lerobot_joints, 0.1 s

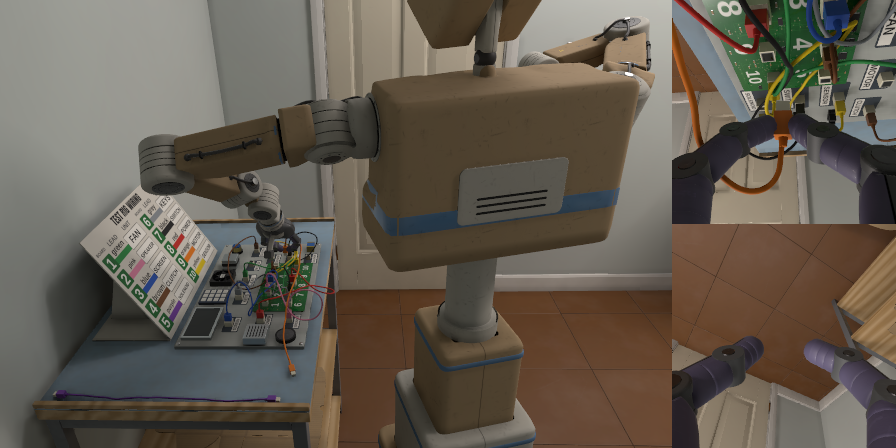R joints 111 43 -112 136 -72 -5 76, 322 -254 231, 17 4 -98, -26 97 0, 26, tips 0 -21 146, 0 21 147. L joints 50 82 -92 126 -17 -33 -3, 348 355 119, 55 -18 -82, 32 95 0, 5, tips 0 10 145, 0 -11 145. Torso joints 660. Base. Camera -842 430 772, 88 -16 -45, -20 -98 -5
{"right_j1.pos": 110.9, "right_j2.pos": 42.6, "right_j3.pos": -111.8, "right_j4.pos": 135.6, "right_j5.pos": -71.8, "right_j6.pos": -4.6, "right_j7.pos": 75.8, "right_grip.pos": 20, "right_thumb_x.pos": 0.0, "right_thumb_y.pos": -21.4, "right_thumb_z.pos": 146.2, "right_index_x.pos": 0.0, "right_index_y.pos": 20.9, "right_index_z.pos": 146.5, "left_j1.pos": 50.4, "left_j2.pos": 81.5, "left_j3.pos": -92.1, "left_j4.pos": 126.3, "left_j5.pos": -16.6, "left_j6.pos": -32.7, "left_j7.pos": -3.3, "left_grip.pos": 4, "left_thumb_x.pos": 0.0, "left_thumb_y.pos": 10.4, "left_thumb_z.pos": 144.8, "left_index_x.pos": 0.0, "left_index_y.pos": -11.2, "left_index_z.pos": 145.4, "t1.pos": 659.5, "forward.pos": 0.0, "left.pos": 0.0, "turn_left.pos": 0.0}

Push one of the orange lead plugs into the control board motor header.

{"right_j1.pos": 111.1, "right_j2.pos": 42.6, "right_j3.pos": -111.8, "right_j4.pos": 135.8, "right_j5.pos": -71.8, "right_j6.pos": -4.5, "right_j7.pos": 76.0, "right_grip.pos": 20, "right_thumb_x.pos": 0.0, "right_thumb_y.pos": -22.0, "right_thumb_z.pos": 146.2, "right_index_x.pos": 0.0, "right_index_y.pos": 21.8, "right_index_z.pos": 146.6, "left_j1.pos": 49.1, "left_j2.pos": 74.8, "left_j3.pos": -100.0, "left_j4.pos": 122.0, "left_j5.pos": -1.3, "left_j6.pos": -37.3, "left_j7.pos": -8.5, "left_grip.pos": 0, "left_thumb_x.pos": 0.0, "left_thumb_y.pos": -18.0, "left_thumb_z.pos": 127.2, "left_index_x.pos": 0.0, "left_index_y.pos": 29.0, "left_index_z.pos": 116.5, "t1.pos": 658.9, "forward.pos": 0.0, "left.pos": 0.0, "turn_left.pos": 0.0}
